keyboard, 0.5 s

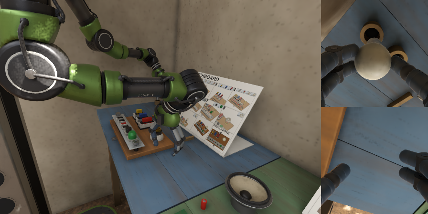R 27 335 485, 0 100 0, 84 0 -55, 60, tips 0 -39 145, 12 38 147, -12 38 147. L -8 304 1081, 0 100 0, 92 0 -40, 35, tips 0 26 145, 12 -26 146, -12 -27 147. Base. Camera 1226, 1 36 93, 100 -3 0

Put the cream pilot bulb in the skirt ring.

L> d2 r20 s112 x15
